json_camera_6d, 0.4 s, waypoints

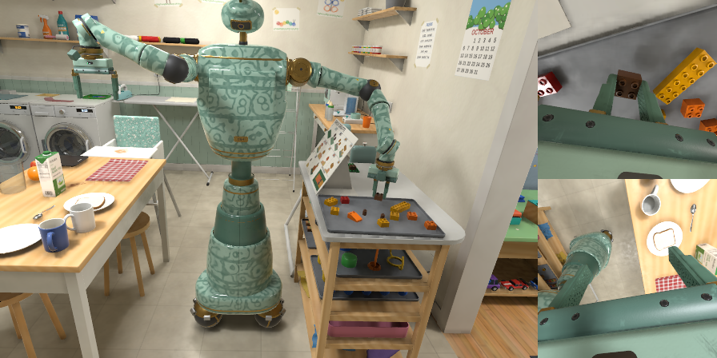R -586 -287 1143, -5 93 37, -100 -3 -6, 110. L 459 65 1382, -3 92 39, 88 21 -43, 30. Base. Camera 610, 5 -93 -37
{"right": {"position": [-0.586, -0.287, 1.143], "rotation": [0.042, 0.375, -0.926, -0.998, -0.027, -0.056], "gripper": 0.110}, "left": {"position": [0.459, 0.065, 1.382], "rotation": [0.475, -0.327, 0.817, 0.879, 0.206, -0.429], "gripper": 0.030}, "base": [0.000, 0.000, 0.000]}

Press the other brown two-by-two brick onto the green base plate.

{"right": {"position": [-0.586, -0.287, 1.143], "rotation": [0.042, 0.375, -0.926, -0.998, -0.026, -0.056], "gripper": 0.110}, "left": {"position": [0.466, 0.022, 1.421], "rotation": [0.502, -0.315, 0.805, 0.864, 0.217, -0.454], "gripper": 0.000}, "base": [0.000, 0.000, 0.000]}
